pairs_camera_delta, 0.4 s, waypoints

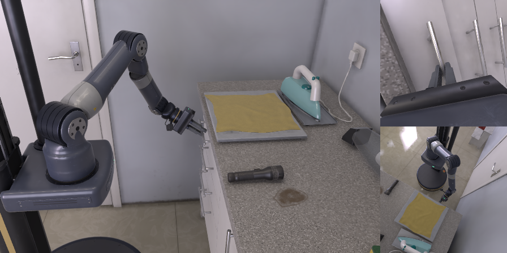R 55 24 1469, 85 52 11, -51 76 41, 12. Camera 821, 1 -85 -52

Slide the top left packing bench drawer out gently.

position x=-157 y=+6 z=-15 rotation rx=+0.0 ry=+0.1 rz=+0.0 grip=-11
